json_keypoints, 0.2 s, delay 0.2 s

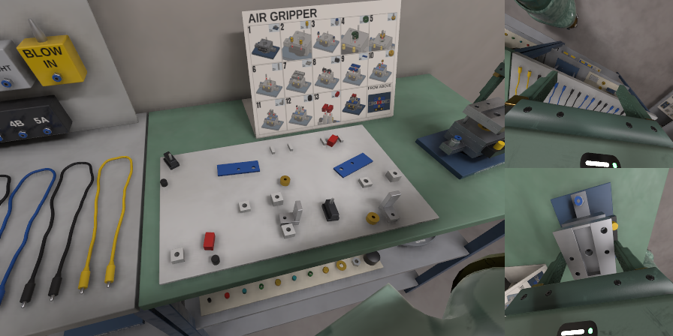R 298 -747 981, 2 1 -100, -99 14 -2, 84. L 268 410 1123, 0 0 -100, 0 100 0, 110. Base. Head -29 49. Camera 156 -38 1318, 58 -32 -75, -48 -88 0
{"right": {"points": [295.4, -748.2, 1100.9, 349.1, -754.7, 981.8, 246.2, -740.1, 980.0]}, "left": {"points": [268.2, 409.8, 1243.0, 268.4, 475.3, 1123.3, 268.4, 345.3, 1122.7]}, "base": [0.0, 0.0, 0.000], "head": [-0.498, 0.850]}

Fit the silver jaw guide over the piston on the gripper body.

{"right": {"points": [295.3, -748.2, 1080.0, 343.9, -754.0, 960.8, 251.0, -740.9, 959.2]}, "left": {"points": [268.0, 410.3, 1242.8, 268.2, 475.8, 1123.1, 268.3, 345.8, 1122.6]}, "base": [0.0, 0.3, 0.000]}
